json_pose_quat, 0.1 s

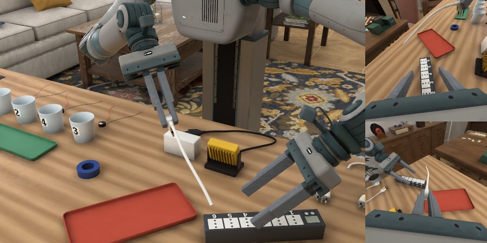R 684 305 198, 36 65 -67, 77 -62 -18, 12. L 693 520 79, 47 -56 -68, -77 -64 0, 85. Camera 1270 784 605, -70 -53 -48, -60 80 -1
{"right": {"position": [0.684, 0.305, 0.198], "rotation": [0.246, -0.839, -0.363, -0.322], "gripper": 0.012}, "left": {"position": [0.693, 0.520, 0.079], "rotation": [0.170, 0.830, -0.387, 0.363], "gripper": 0.085}}

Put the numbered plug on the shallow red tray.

{"right": {"position": [0.687, 0.303, 0.197], "rotation": [0.309, -0.847, -0.330, -0.281], "gripper": 0.000}, "left": {"position": [0.675, 0.496, 0.131], "rotation": [0.169, 0.829, -0.370, 0.384], "gripper": 0.080}}
